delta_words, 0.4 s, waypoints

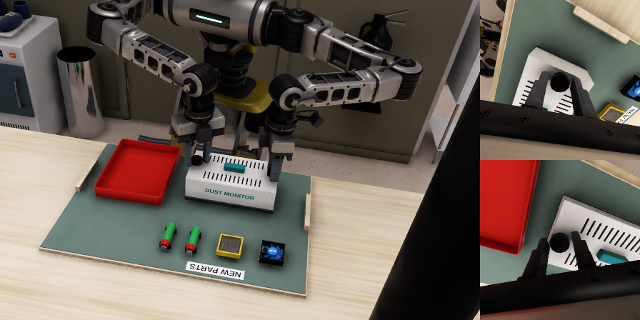R -45 677 857, 0 100 0, 91 0 42, 35. L 135 675 829, 0 100 0, 6 0 -100, 35. Camera 1614, 5 62 79, 100 -8 0

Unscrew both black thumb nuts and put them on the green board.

R right 1 cw 34 L right 1 down 2 cw 34
